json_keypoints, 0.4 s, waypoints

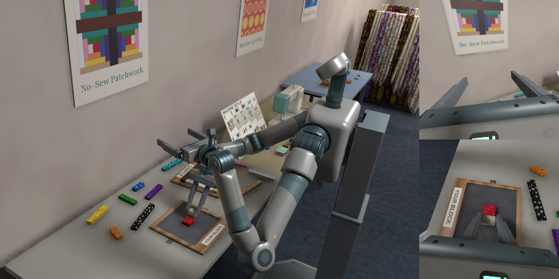R 482 345 67, 3 52 -85, 100 -5 0, 41. L 516 452 456, 93 -36 -7, -36 -93 5, 128. Base. Camera -167 1520 1106, 40 -79 -46, -87 -48 7
{"right": {"points": [478.8, 282.4, 169.7, 451.8, 346.1, 67.1, 512.7, 343.1, 67.3]}, "left": {"points": [405.0, 495.8, 465.0, 489.6, 383.2, 460.2, 543.1, 520.9, 452.7]}, "base": [0.0, 0.0, 0.000]}

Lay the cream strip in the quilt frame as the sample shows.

{"right": {"points": [479.1, 282.1, 164.9, 454.3, 346.1, 62.5, 510.4, 343.3, 62.6]}, "left": {"points": [404.9, 496.0, 464.8, 489.6, 383.4, 460.1, 543.1, 521.1, 452.7]}, "base": [0.1, 0.0, 0.000]}
